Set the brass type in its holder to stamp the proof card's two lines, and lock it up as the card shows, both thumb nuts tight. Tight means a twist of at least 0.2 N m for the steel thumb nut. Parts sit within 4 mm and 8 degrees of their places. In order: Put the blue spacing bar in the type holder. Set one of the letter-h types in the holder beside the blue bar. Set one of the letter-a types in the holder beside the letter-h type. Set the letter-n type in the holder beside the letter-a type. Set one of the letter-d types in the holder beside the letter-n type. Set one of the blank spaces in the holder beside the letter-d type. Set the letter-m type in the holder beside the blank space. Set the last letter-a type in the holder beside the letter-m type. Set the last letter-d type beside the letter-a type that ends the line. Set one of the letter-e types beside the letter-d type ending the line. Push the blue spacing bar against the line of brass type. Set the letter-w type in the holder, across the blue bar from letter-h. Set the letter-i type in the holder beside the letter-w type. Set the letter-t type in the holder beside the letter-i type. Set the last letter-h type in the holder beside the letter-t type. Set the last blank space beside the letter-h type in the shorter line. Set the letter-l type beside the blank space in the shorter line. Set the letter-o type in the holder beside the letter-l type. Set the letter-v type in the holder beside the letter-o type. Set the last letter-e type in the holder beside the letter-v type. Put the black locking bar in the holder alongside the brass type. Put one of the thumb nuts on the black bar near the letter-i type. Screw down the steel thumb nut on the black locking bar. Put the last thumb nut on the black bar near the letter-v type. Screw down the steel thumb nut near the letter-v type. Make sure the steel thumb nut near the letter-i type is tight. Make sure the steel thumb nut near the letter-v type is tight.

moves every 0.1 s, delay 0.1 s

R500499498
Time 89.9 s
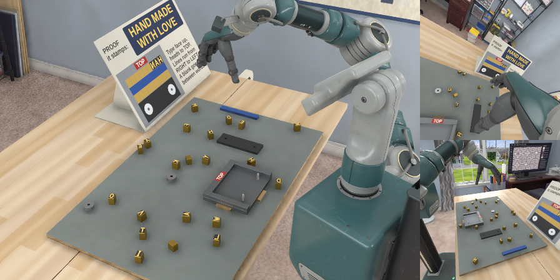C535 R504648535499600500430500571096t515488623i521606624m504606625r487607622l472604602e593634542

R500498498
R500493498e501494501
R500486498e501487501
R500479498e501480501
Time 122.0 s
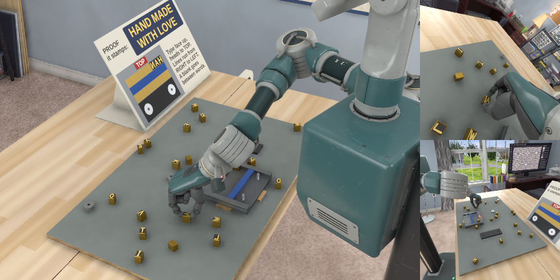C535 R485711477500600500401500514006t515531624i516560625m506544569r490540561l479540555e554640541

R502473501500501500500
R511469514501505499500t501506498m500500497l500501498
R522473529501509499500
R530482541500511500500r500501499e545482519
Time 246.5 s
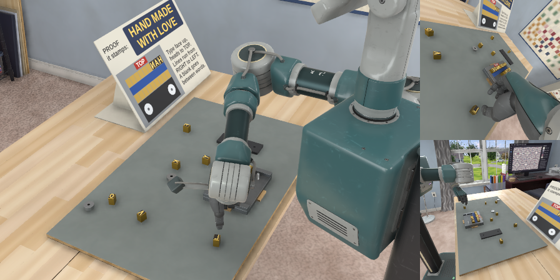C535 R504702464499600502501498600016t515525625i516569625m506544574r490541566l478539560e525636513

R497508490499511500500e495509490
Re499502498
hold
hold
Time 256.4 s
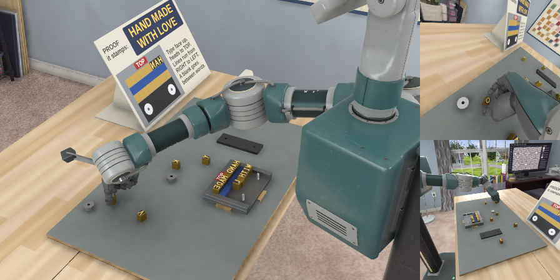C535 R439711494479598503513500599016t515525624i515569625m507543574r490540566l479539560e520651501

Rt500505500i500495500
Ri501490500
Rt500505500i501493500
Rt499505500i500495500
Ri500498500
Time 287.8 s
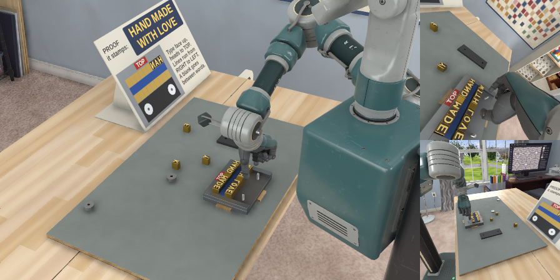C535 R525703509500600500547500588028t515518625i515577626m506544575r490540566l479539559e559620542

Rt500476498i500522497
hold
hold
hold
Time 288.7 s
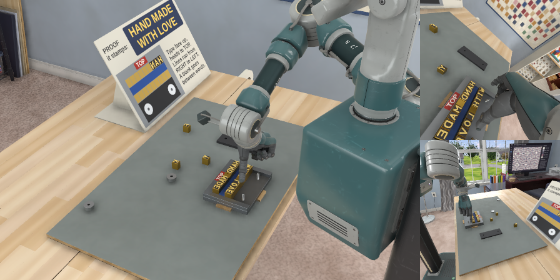C535 R524703512500600500547500588060t515496624i515598626m506544575r490540566l479539559e560619543

R496500530499500500500i500489491
R496500531i500487485
R496500530499500501500t500500497i501490484
R496500530t500504494i500497492
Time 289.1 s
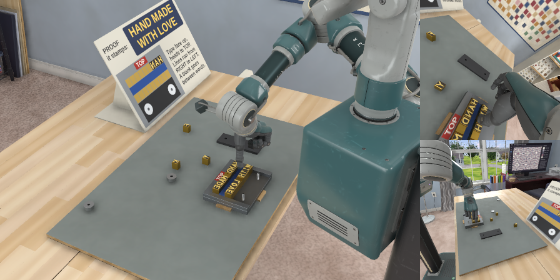C535 R523703523500600499547501588044t515504625i515583618m506544575r490540566l479539559e568618546

R496500530t501510487i501499496
R496501531t501511489i500499500e513496503
R496503530500499500500t501507499i501495498m500500498r500500498l500500499
R496504530t499498500i500500499m501500500r499500500l500500501
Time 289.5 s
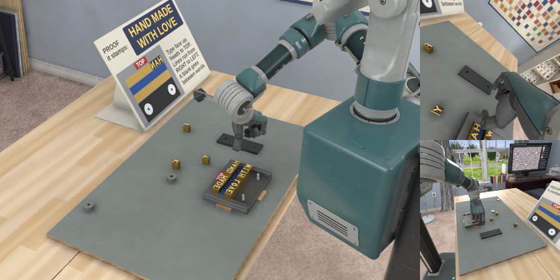C535 R521704538499600498547502588032t516514613i516578608m506544575r490540566l479539559e575618548

R496507529500500501500t500500495i500501500
R496510529500500501500t499501496i500499500m500500499r499500500l501500500
R497511525t499499497i500501500m499500500r500500501
R498509518500500500500t499499499i500500499
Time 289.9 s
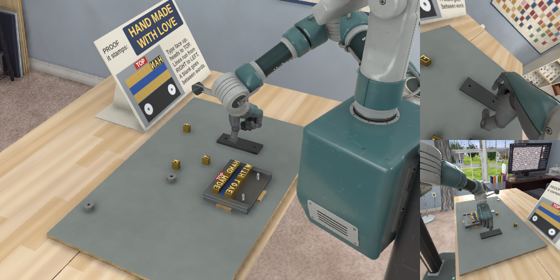C535 R519707551498600498546503589031t516515611i516577608m506544574r490540565l479539560e578619549

R499506509t501501496i500502500m500500501
R499503503t501502496
hold
hold
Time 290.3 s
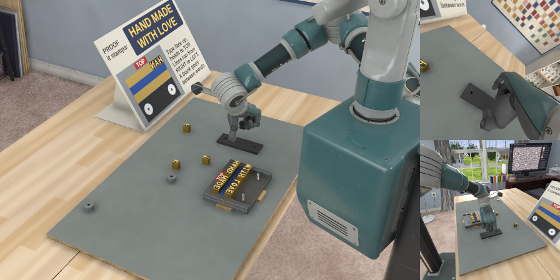C535 R519709555499600497546503589031t516515608i516578607m506544574r490540566l479539559e579621549

R500499498
hold
hold
R500499498
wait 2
R500509500
R501518501
R501521501
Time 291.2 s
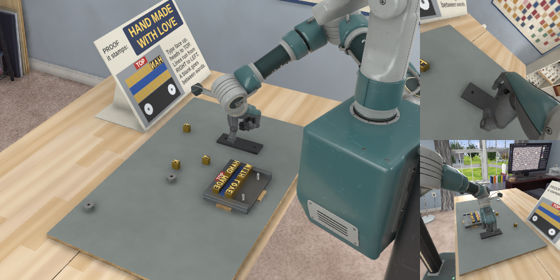C535 R519710555498600498546503589030t516516607i516579608m506544574r490540566l479539559e578622549

R501516500
R500511498
R501507498
R500503499
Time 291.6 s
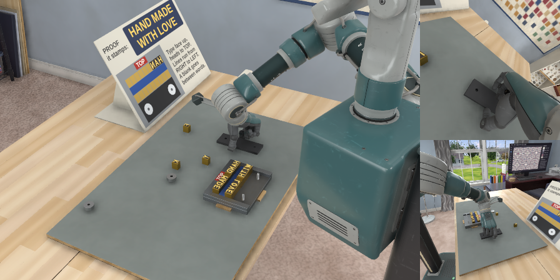C535 R519718555498600497546503589030t516516607i516579608m506544574r490540566l479539559e577626549

R500501499
hold
Rt500502499i500497500
Rt500504499i500495500
hold
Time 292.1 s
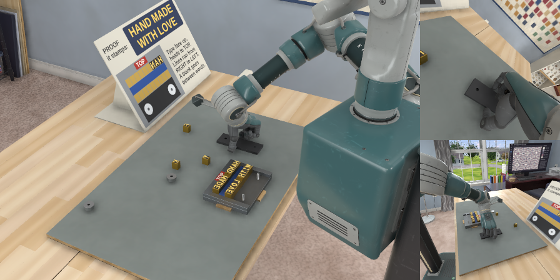C535 R519719555498600498546503589029t516517607i516578607m506544574r490540566l479539559e577626549

Ri500495500
Rt501500500i500500501
Rt501505499i501495499m500500499r500500499l500500499
Rt501511498i502490497m500500497r500500497l500500498
Rt501515496i502486494l500500497
R500499499i502487495m500500497r500500497
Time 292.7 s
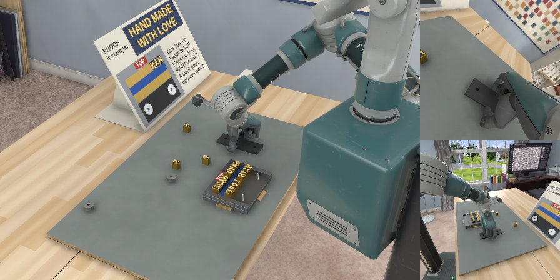C535 R519719555498600497546503589025t516519606i517573607m506544573r490540565l479539558e577626549

R500498499t501515496i502486495m500500497r500500497l501501497
R500495499m500500497
R500492499m500500497r500500497l501501498
R500490499m500500497r500501497l500500498
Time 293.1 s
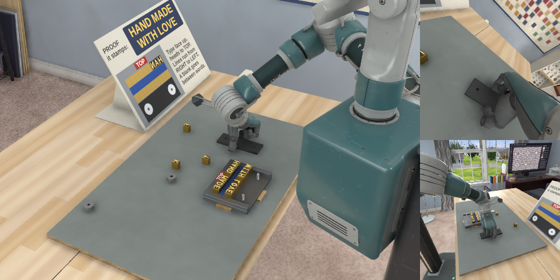C535 R519718555498600497546503589024t517520607i517573608m506544569r490540561l479540555e577626549

R500492498
R500495498m500500497r500501497l500500498
R500497498
Rm500500497r500501498l500501499
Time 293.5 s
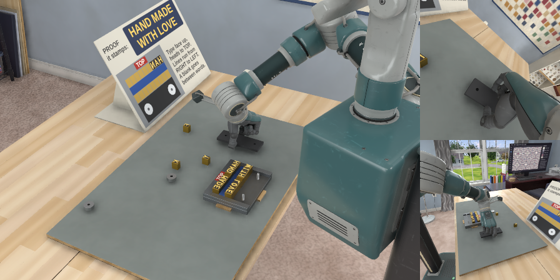C535 R519716555498600498546503589024t517520607i517573608m506544566r490541558l479540553e578625549

R500497498
R500489498
R500480498500502500500m500501499r499501499l500501499
R500476494499508501500
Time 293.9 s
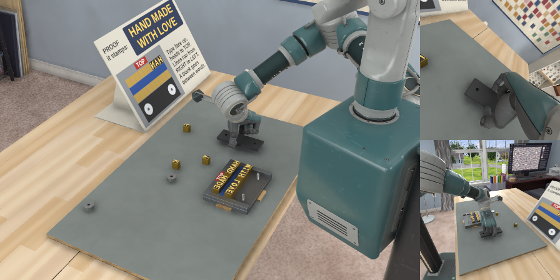C535 R519715555498600497546503589024t517520607i516573608m506544563r490542557l478541552e578624549

R501478489498515501500
R502484483498519501500
R502488479498519501500
R502493476498519501500e492498498
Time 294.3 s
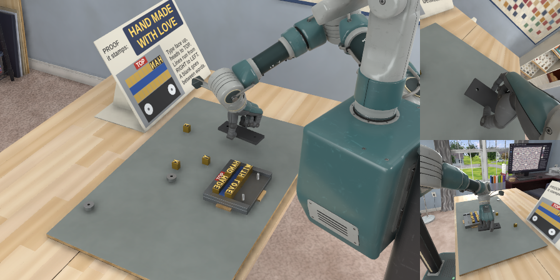C535 R520706551496600496561506579025t517520607i516573608m506545563r489542556l478542551e578621549

R503495476498519502500
R503497476498519502500
R503498475498519502500
R503499475499519502500
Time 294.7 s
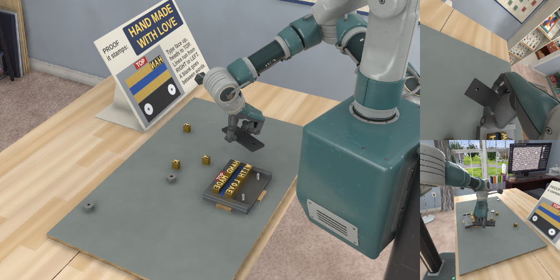C535 R520705542492600494580510560025t517520607i516573608m506545563r489542556l478542551e576621549

R503499475499519502500
R503499475498519502500
R503499475498519502500
R503499475499519503500
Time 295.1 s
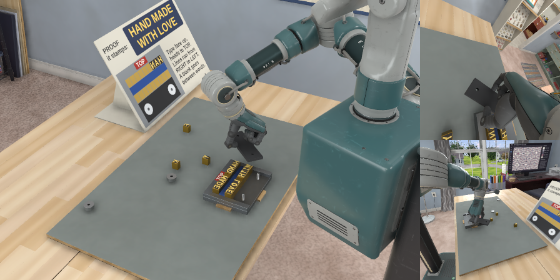C535 R522705532488599495592513536024t517520607i516573608m506545563r489542556l478542551e574623548

R503499475499519503500
R503498475499519503500
R503499475500519502500
R503499474500519502500
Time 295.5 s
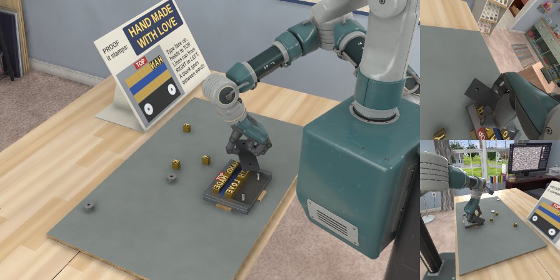C535 R522705523483599498598517509024t517520607i516573608m506545563r489542556l478542551e574625549

R502499474500519503500
R503500475500519503500
R503501475500519503500e501500500
R503502475500519503500
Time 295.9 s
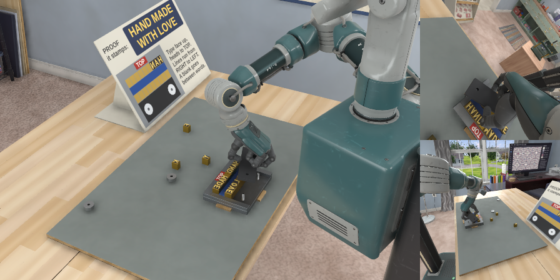C535 R523705513480598503596521483024t517520607i516573608m506545563r489542556l478542551e574627549

R502502476500518503500
R502504481500515502500
R501505488500511501500
R500504495
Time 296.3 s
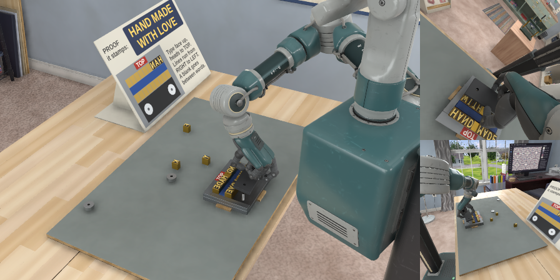C535 R524706504478597509588524459024t517520607i516573608m506545563r489542556l478542551e574627549

R500501498
R500499499500500501500
hold
hold
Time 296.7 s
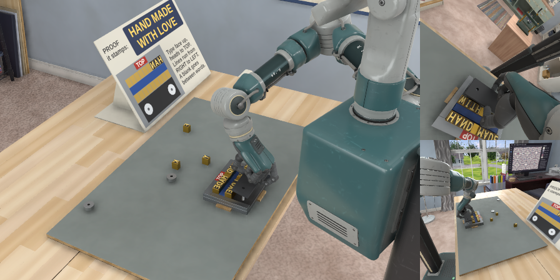C535 R524708504478597510586524455024t517520607i516573608m506545563r489542556l478542551e574628549

hold
hold
hold
R500499499
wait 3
R501501498500500499500
R502503498500500498500
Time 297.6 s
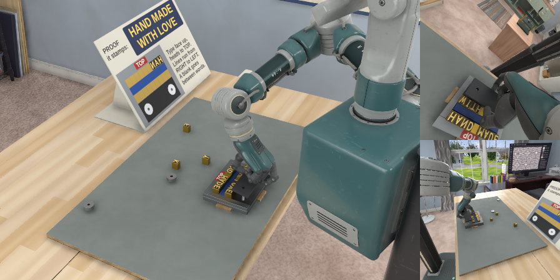C535 R524708504477597510586525455024t517520607i516573608m506545563r489542556l478542551e574628549

R501504498
R500503498
hold
Rt500515495r500501500
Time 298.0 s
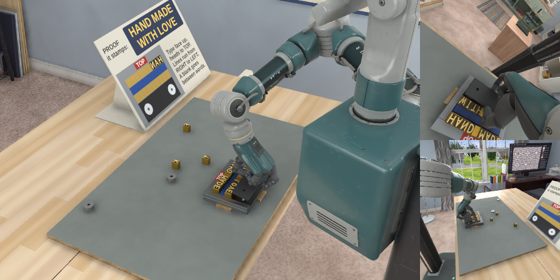C535 R525710504479597510586523455024t517520607i516573608m506545563r489542556l478542551e573629549

hold
hold
hold
R500499498
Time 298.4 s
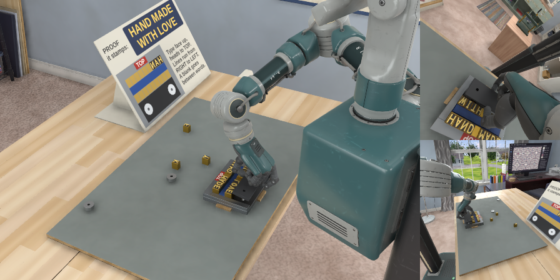C535 R525710503479597510586523455024t516520607i516573608m506545563r490543556l478542551e573629549

hold
R501500498
R501501498
hold
R500500499
hold
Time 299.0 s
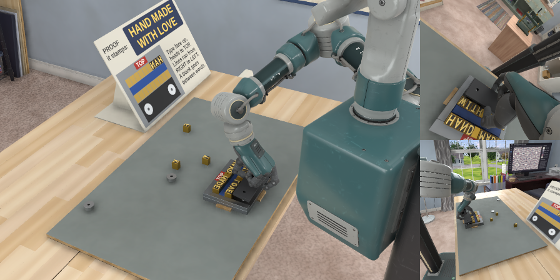C535 R525711503479597510586523455024t516520607i516573608m506545563r490543556l478542551e573630549

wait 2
R500499498t500508498i501493498
Rt499500500i500499500
Rt500499500i500501500
Rt500498500i500502500
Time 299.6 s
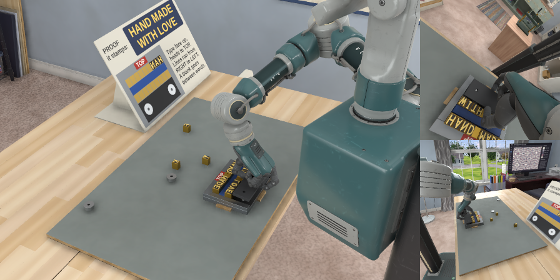C535 R525711503479597510586523455025t516519607i516573608m506545563r490543556l478542551e573630549

Rt500496500i500505500m500499502r500499502l500499501
Rt500496500m500499506r500497503l500498504
Ri499503500r500498506l501497504
Rm500500506r500500505l501499505
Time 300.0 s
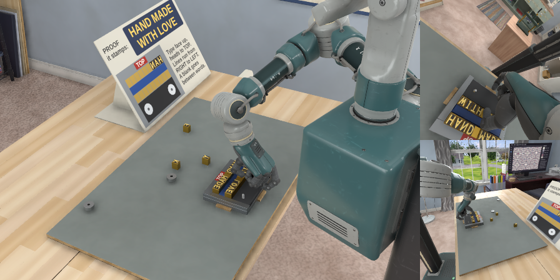C535 R525711503479597510586523455030t516516607i516578608m506544566r490541558l478540553e573630549

R500499499m500500506r500500503
R500496499r500500502l501500503
R499490499499500497500m500500504r500500502l500500502
R499484499496500491500r500500502
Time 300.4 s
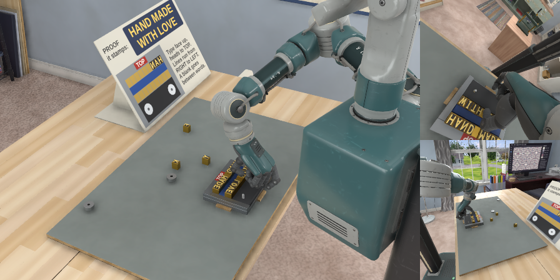C535 R525710503479597510586523455031t516515607i516578608m506544573r490541563l479539557e573630549

R498483499495500490500r500500502l500500502
R498484499497500494500
R500489498
R501494498r500499501
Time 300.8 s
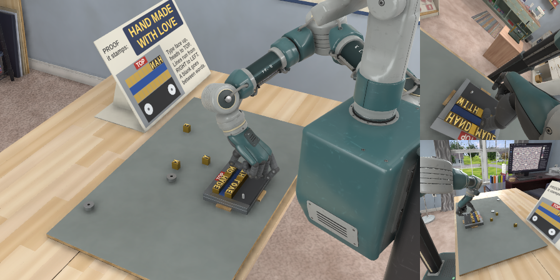C535 R524704503489599505588512454031t516515607i516578608m506544574r490541565l478539559e571628548

hold
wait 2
Rt500500501i500501502
Rt502496508i499507510
Rt502487515i499517516
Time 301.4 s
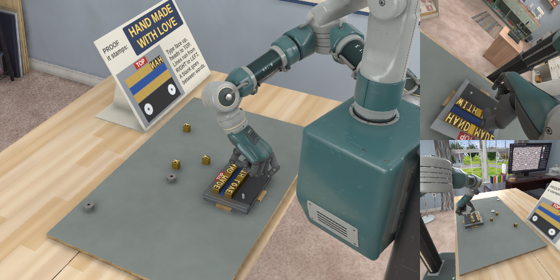C535 R525702503489599505588512454031t516515607i516579608m506544574r490540566l478539560e571627548

Rt499478514i500521513
Rt498479508i501515506
Rt499485502i501508501
Rt499493500i500505500
